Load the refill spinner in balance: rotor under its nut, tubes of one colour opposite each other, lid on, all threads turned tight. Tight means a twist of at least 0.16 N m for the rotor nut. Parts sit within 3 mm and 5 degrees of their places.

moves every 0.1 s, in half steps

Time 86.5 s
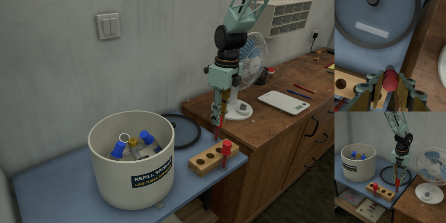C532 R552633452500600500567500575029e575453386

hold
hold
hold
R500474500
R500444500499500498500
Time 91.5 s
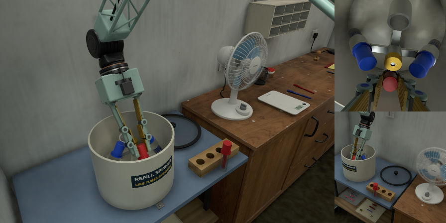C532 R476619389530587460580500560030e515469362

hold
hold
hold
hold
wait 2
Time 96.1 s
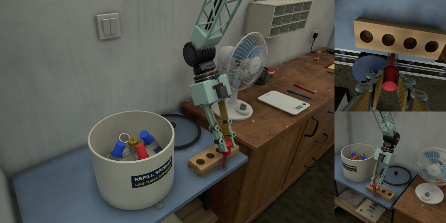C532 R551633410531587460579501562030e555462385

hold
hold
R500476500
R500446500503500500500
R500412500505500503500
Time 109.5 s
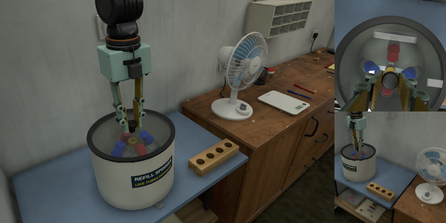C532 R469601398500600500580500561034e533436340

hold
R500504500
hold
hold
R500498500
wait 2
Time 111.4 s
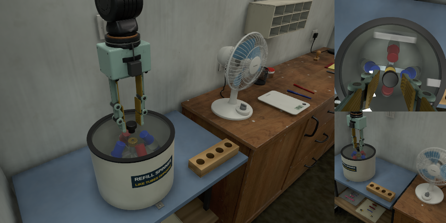C532 R469598398500600500580500561050e535434339

R522402480
R533408471
R539426466
R533452471
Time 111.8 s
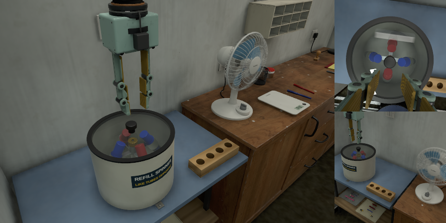C532 R475580392499600501580500561050e546423329

R524468478
R511488488
hold
R500500500
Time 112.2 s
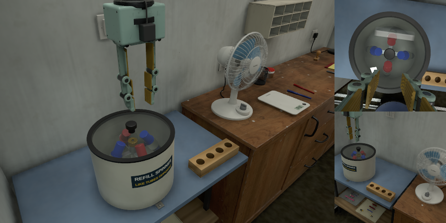C532 R478576389499600501580500561050e549420326

hold
hold
hold
hold
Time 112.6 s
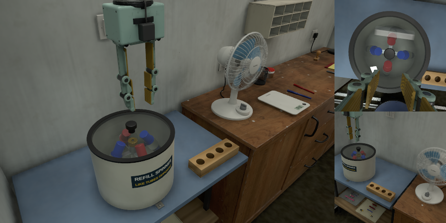C532 R478576389500600500580500561050e549420326

hold
hold
hold
hold
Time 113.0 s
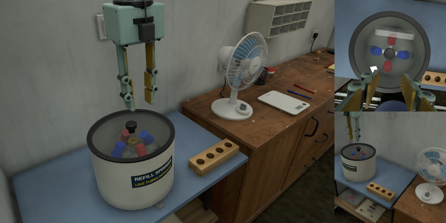C532 R478576389500600500580500561050e549420326

hold
hold
hold
hold
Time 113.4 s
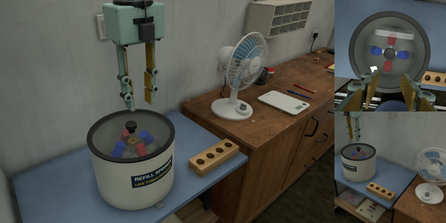C532 R478576389500600500580500561050e549420326

done
